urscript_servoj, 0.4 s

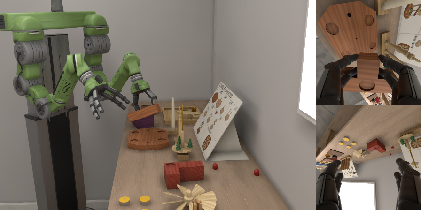R joints -4 -20 65 98 143 112 53, 575 -164 274, 76 5 -65, -7 100 0, 126, tips 18 -74 147, 18 74 147, -18 74 147, -18 -74 147. L joints -7 -28 66 97 124 142 -21, 478 147 174, 42 -5 -91, 81 47 35, 42, tips 18 30 145, 18 -29 146, -18 -30 145, -18 28 146. Torso joints 785. Base. Camera 1519 -1015 638, -62 74 -27, 77 64 -2
servoj([-0.0661, -0.3540, 1.1306, 1.7018, 2.5035, 1.9634, 0.9277]) # right
rq_move(0) # right
set_thumb([0.018, -0.074, 0.147]) # right
set_index([0.018, 0.074, 0.147]) # right
set_middle([-0.018, 0.074, 0.147]) # right
set_ring([-0.018, -0.074, 0.147]) # right
servoj([-0.1289, -0.4967, 1.1564, 1.6959, 2.1639, 2.4845, -0.3718]) # left
rq_move(169) # left
set_thumb([0.018, 0.030, 0.145]) # left
set_index([0.018, -0.029, 0.146]) # left
set_middle([-0.018, -0.030, 0.145]) # left
set_ring([-0.018, 0.028, 0.146]) # left
set_torso([0.785])
set_base([0.000, 0.000, 0.0000])

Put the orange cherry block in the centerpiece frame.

servoj([-0.0667, -0.3582, 1.1257, 1.7096, 2.5057, 1.9533, 0.9301]) # right
servoj([-0.1288, -0.4966, 1.1563, 1.6980, 2.1659, 2.4850, -0.3705]) # left
rq_move(199) # left
set_thumb([0.018, 0.006, 0.137]) # left
set_index([0.018, 0.009, 0.130]) # left
set_middle([-0.018, 0.004, 0.132]) # left
set_ring([-0.018, -0.010, 0.129]) # left
set_base([-0.029, -0.012, 0.2429])
